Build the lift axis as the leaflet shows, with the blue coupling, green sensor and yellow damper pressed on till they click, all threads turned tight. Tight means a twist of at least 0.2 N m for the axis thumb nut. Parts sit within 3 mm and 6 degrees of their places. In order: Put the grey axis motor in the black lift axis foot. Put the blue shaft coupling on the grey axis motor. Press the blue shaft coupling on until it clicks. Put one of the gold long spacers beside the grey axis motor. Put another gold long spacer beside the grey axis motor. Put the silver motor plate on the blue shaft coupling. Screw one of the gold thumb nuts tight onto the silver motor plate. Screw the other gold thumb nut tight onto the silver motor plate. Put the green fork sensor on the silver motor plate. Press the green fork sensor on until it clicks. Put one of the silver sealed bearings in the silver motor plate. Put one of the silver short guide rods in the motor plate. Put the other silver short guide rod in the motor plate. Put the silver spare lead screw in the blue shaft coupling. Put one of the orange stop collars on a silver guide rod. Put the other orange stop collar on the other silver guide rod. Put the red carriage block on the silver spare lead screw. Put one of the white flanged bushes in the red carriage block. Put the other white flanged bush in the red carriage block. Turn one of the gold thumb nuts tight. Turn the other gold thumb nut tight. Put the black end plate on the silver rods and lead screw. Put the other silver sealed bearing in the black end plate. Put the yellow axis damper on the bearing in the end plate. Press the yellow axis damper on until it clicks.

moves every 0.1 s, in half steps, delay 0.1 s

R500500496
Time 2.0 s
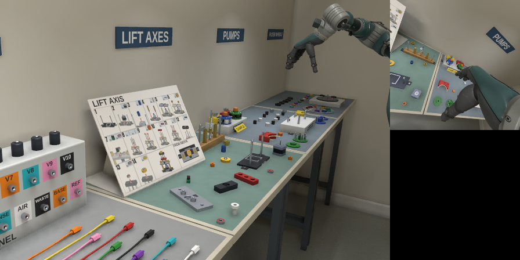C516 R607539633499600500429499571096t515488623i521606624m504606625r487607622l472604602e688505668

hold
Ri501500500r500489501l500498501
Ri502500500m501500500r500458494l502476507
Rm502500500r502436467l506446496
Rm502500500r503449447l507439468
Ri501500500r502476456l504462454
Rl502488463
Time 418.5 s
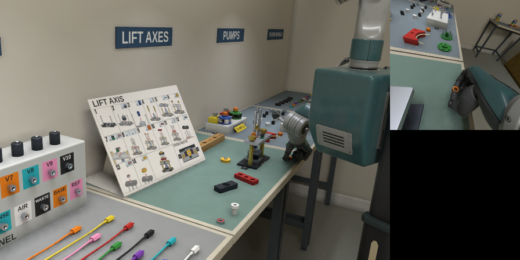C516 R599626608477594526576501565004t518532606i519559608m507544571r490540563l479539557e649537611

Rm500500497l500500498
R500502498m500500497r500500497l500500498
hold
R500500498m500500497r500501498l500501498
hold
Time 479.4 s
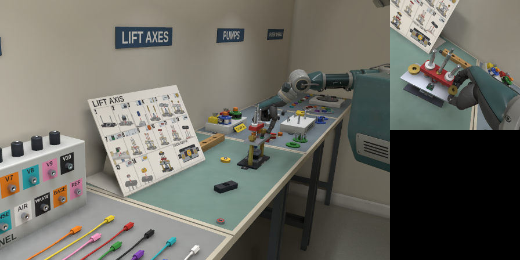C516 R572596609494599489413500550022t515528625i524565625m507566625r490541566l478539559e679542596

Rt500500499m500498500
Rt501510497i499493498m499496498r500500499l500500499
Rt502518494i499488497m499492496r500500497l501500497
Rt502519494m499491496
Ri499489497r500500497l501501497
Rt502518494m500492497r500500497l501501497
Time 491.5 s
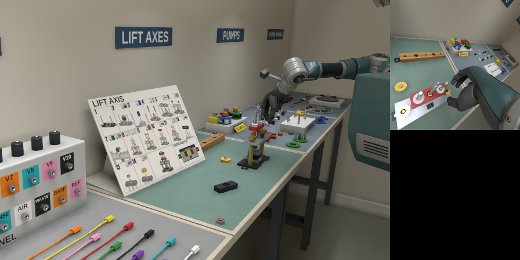C516 R574582606487599498484500599032t515523625i524571625m506571625r490540566l478540560e666532597

R514400449500536500500e470438487
R517404451500536500500e474418478
R514420457500530498500e479416474
R509442469500522498500e486430475
R504470483500512498500e494462485
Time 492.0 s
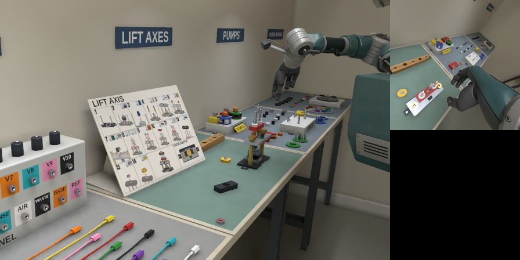C516 R578558594486599502515500599032t515523625i524571625m506571625r490540566l478540560e660514593

hold
hold
R500498498
hold
hold
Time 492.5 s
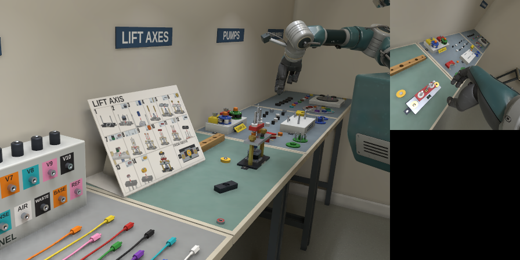C516 R579555592487599502520500598032t515523625i524571625m506571625r490540566l478540560e659509591

hold
R499498496
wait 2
B502500499
R499500496 B508501499
R497500497 B518503500
B528505501
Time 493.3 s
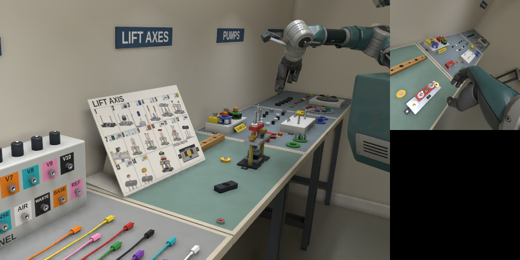C516 R579554593487599503520500598032t515523625i524571625m506571625r490540566l478540560e658509591

R494502501500500500500 B537506501
B544507501
B549508500
B552508500
B552509500
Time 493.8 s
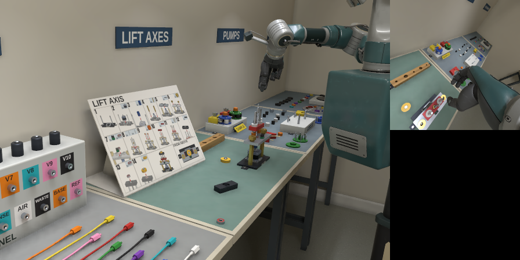C516 R564555607487599502520500598032t515523625i524571625m506571625r490540566l478540560e644509605

B551509501
B549508501
B545507501
B539506501
B531505500
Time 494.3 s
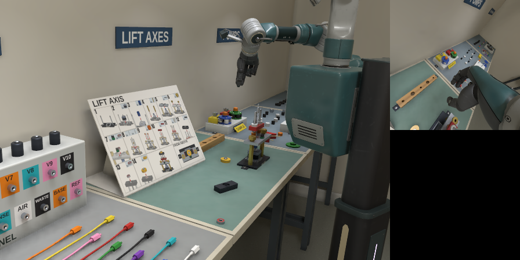C516 R545555625487599502519500598032t515523625i524571625m506571625r490540566l478540560e626509624

B522504500
B512502500
hold
hold
hold
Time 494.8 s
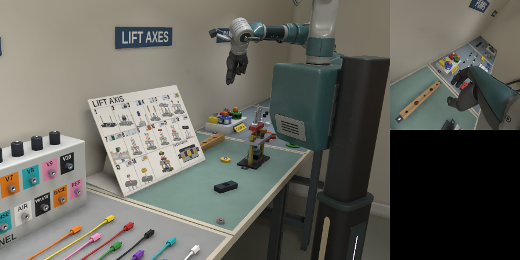C516 R538555633487599502519500598032t515523625i524571625m506571625r490540566l478540560e618509631

hold
hold
hold
hold
hold
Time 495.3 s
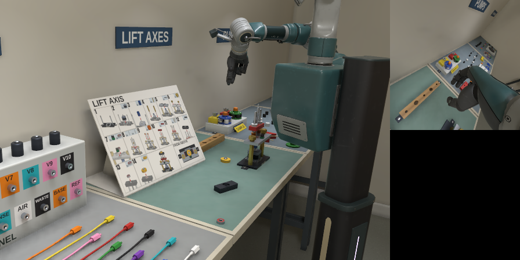C516 R538555633487599502519500598032t515523625i524571625m506571625r490540566l478540560e618509631

R508498475e504484493
R519498450500502500500e508464484
R532498420500512500500e501438469
R540502402500526500500e486418452
R543506395502546500500e467404432
